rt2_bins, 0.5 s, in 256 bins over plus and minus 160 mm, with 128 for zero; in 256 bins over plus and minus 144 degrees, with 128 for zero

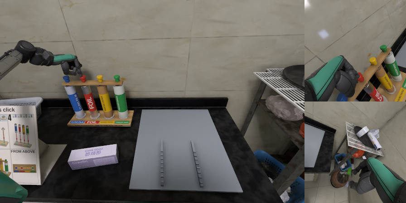R 395 -301 1131, 0 0 -100, 99 -14 0, 11, tips 14 28 124, 15 65 125, 7 44 74, -10 41 66, -22 39 60. L 567 642 1077, 33 -12 -94, -94 5 -34, 0, tips 21 -43 81, 18 -44 123, 6 -44 74, -10 -40 66, -22 -39 60. Base. Head 25 30. Camera 118 39 1360, 74 37 -56, 43 -90 -4

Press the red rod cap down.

0 128 128 128 128 128 128 225 128 128 128 128 128 128 128 128 128 128 128 128 128 128 128 128 128 118 128 128 128 255 128 128 128 127 127 129 128 128 128 128 128 128 128 128 128 128 128 128 128 128
